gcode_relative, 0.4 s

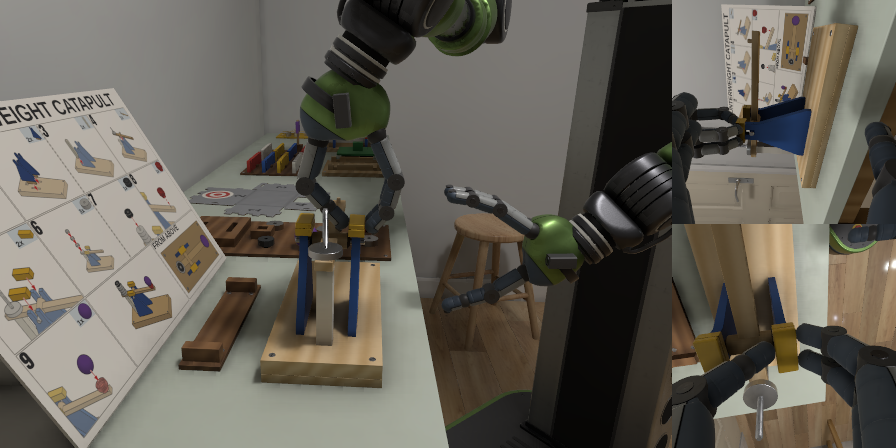R 543 -9 905, -8 7 -99, -76 65 11, 16, tips 0 -15 142, 12 18 147, -12 18 146. L 394 8 838, 76 -64 -4, -3 2 -100, 126, tips 0 75 145, 12 -74 147, -12 -74 147. Base. Camera 868 399 1069, -56 -77 -31, -81 59 0

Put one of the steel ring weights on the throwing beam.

T1 G91 G1 X-0.5 Y-1.2 Z10.5 A0.0 B0.0 C0.0 S17.9
